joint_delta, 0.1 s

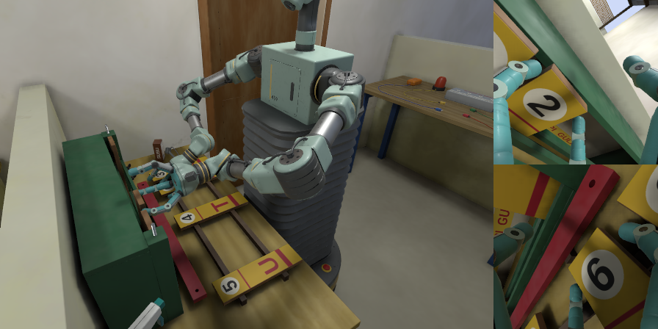R joints 57 44 -106 115 15 -85 -50, 526 -210 55, 82 -1 -58, -58 0 -82, 103, tips 0 -59 147, 52 30 146, -51 30 147. L joints 80 32 -110 112 12 -100 -46, 650 129 296, 100 -2 -4, 3 -11 99, 98, tips 0 65 147, 45 -24 149, -49 -24 148. Torso joints 333. Base. Camera 729 764 764, -44 -71 -55, -85 53 0

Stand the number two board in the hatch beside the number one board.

R497496499489494508501499t500500500i500500500m500500500 L492510504538515466503509t500495500i511491497m497495499 B500500500
